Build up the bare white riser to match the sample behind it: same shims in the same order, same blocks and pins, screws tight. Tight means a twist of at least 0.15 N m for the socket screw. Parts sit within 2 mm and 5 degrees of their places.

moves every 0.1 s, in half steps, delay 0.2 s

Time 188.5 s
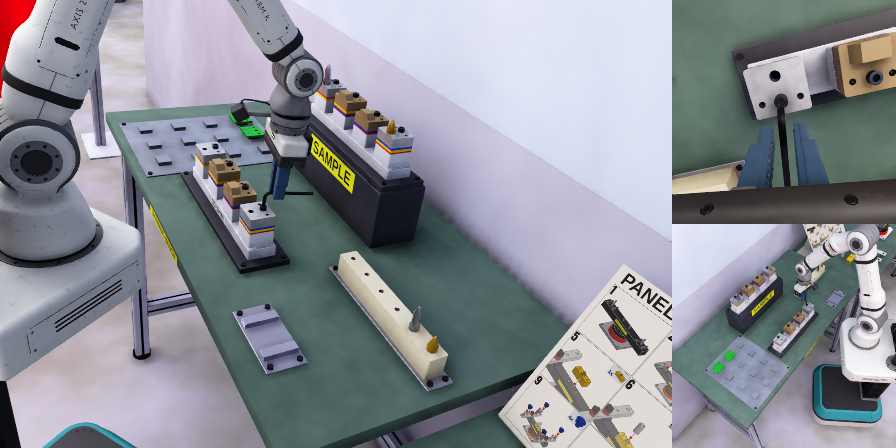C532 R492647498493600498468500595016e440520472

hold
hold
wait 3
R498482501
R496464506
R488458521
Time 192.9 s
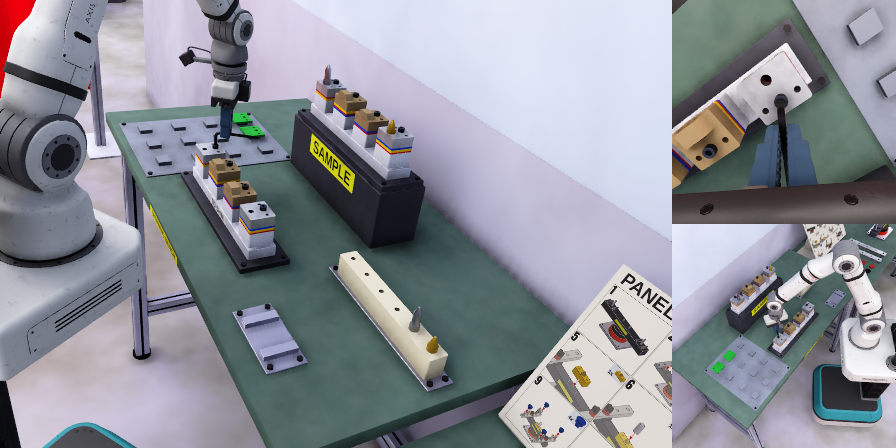C532 R461647555499600501510499599005e428524497

R498500492498524501500
hold
hold
R499500498498476501500
R501498502500454500500
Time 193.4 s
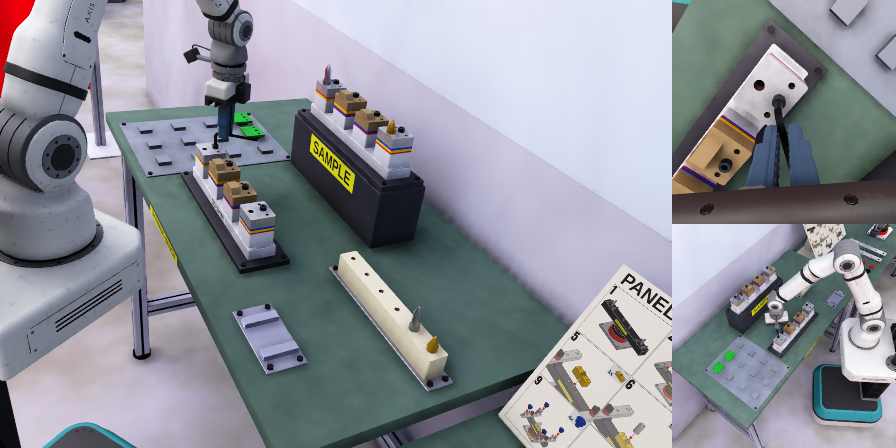C532 R461647555498600501531500595008e428524497

R502488504500464500500
R504476498500482500500
R508472489500478500500
R514476482499466498500
R517484476499452498500
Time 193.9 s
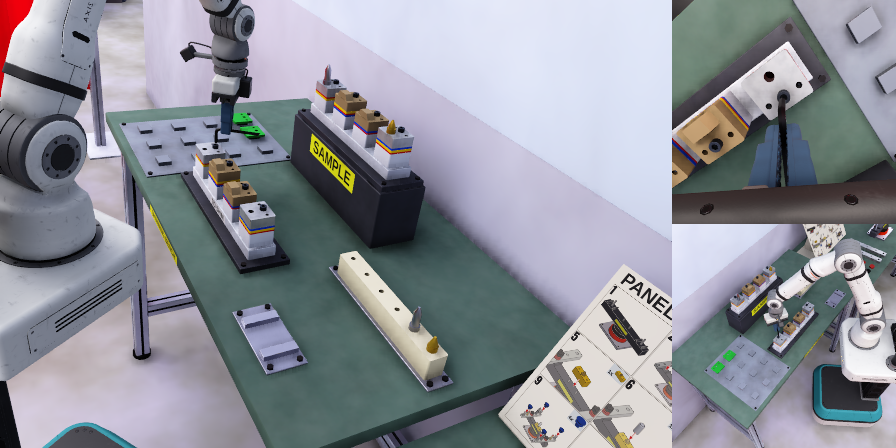C532 R461644555498600500504500600005e428523496

R519490471498442501500
R523494469498440501500
R524494471500440500500
R522498472500442500500
R520502473500446500500
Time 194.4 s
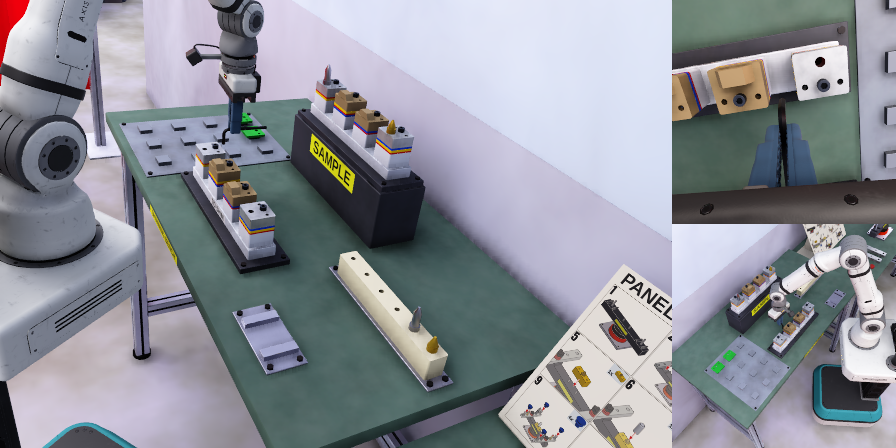C532 R467641547499600499456500590005e428521491

R515508480500458500500
R508512485500472500500
R505514491500484500500
R501510497
R500504500
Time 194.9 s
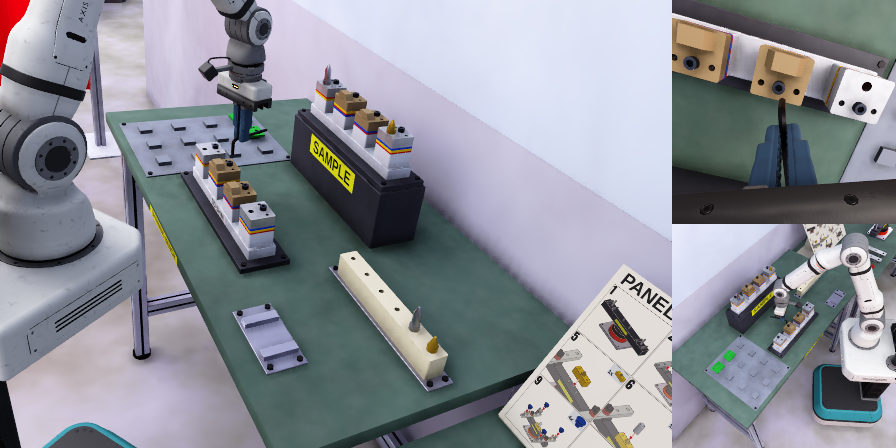C532 R471643542499600499425500566005e430521488

hold
R500500500500500500500
hold
hold
hold
R495502494
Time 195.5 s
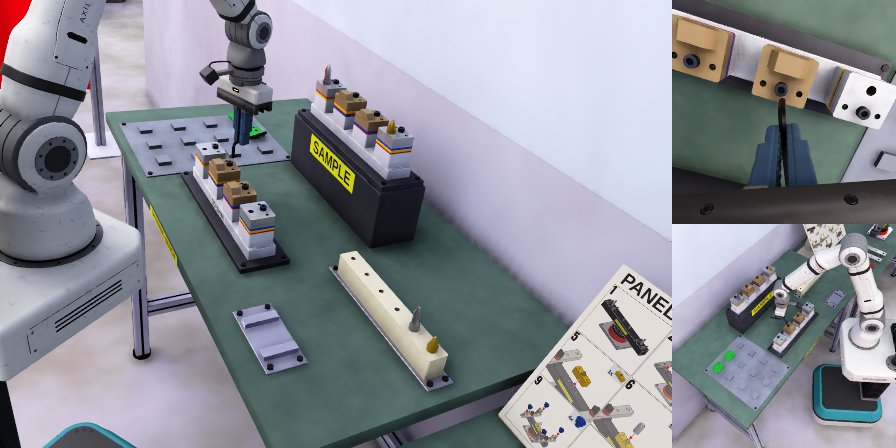C532 R471644542499600499424500565005e430521489

R491504486
R493504490
R498504496
R500506500
R500506500
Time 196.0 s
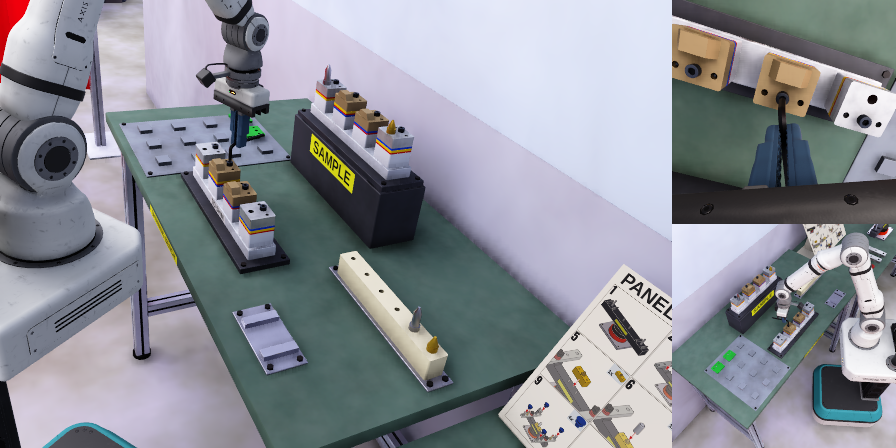C532 R470645540499600499424500565005e430521488

R500506500
R500506500
R500504500
R500502500500502500500
R501500497500514500500
